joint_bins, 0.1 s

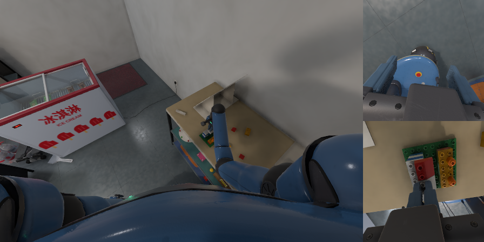R joints 7 13 90 0 -103 53, 511 -271 952, 0 0 -100, -87 -50 0, 9. L joints 80 0 47 0 -47 0, 121 452 651, 0 0 -100, 98 -18 0, 94. Torso joints 819. Base. Camera 99 -8 1732, 54 -6 -84, -11 -99 0

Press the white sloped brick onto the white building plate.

128 128 128 128 128 128 64 128 128 128 128 128 128 255 128 128 128 128
